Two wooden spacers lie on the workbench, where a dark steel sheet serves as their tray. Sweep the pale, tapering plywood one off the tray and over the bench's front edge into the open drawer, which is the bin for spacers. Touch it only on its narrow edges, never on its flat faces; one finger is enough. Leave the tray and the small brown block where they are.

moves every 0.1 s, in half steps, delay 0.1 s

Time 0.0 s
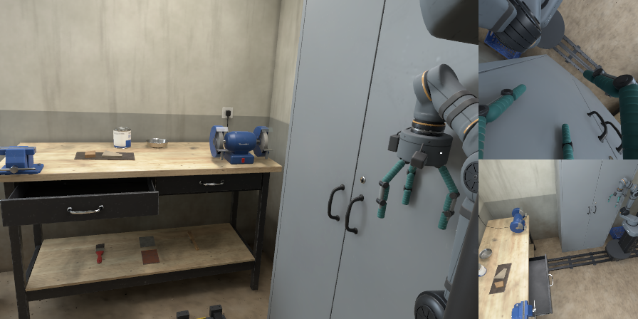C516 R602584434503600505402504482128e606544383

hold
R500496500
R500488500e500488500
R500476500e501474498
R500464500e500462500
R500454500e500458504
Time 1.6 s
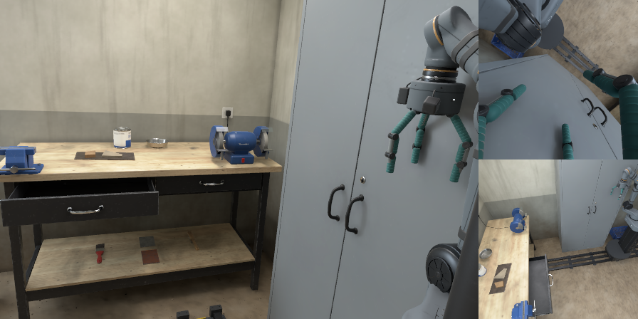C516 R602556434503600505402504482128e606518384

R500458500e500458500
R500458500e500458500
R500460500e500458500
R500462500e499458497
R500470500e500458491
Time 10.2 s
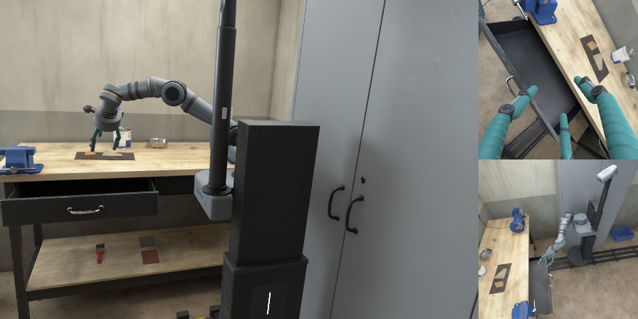C516 R353599620464577553457436563089e439537575

B570500500
B569500500
B567500500
B565500500
B562500500
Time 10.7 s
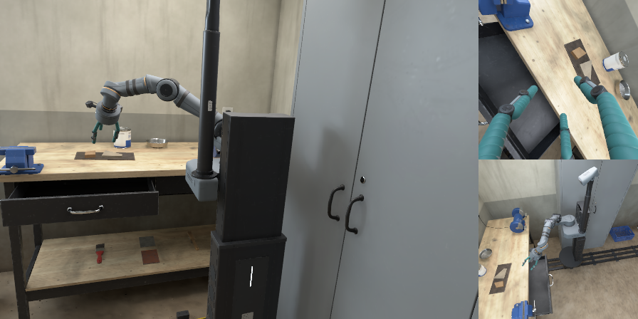C516 R340599655464577553457436563089e427537611

B560500500
B557500500
B554500500
B551500500
B548500500
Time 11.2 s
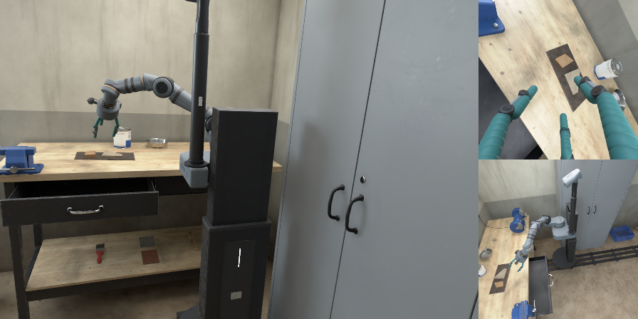C516 R330599684464577553457436564089e416537640

B544500500
B541500500
B537500500
B533500500
B529500500
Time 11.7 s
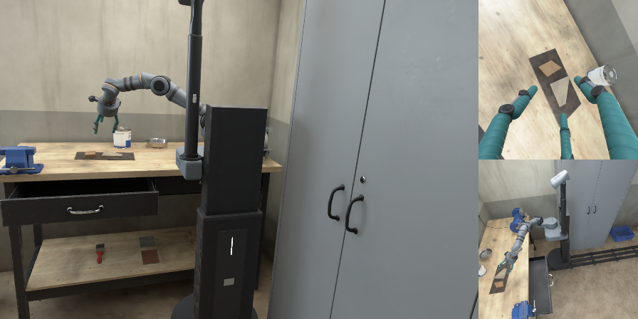C516 R322599705464577553457436564089e408537662

B526500500
B522500500
B517500500
B513500500
B509500500
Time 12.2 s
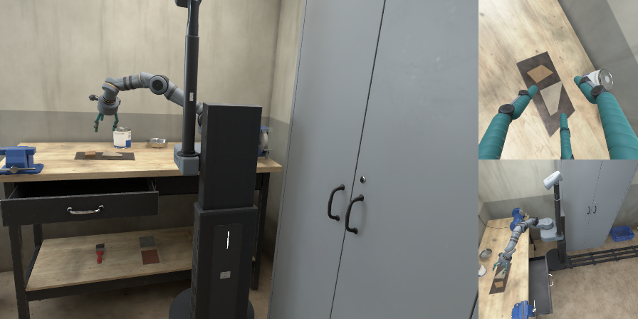C516 R318600716464577553457436564089e404537675

hold
hold
hold
hold
hold
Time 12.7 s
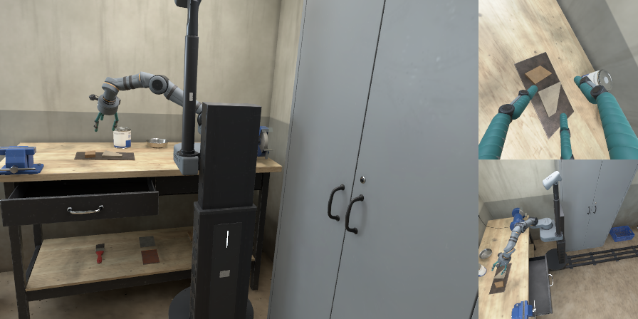C516 R318599717464577553457436563089e403537677

hold
E507509
E527532
E552563
E571585
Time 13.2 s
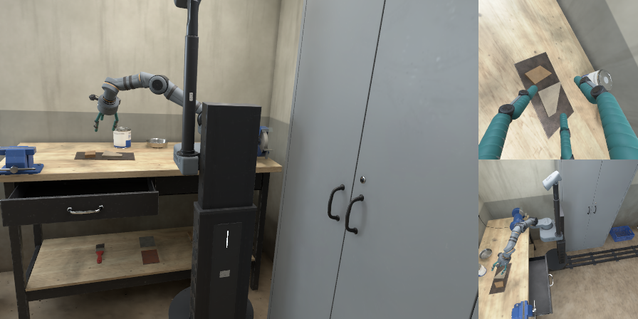C516 R318599717464577553457436563089e403537677

E573588
E556567
hold
hold
hold
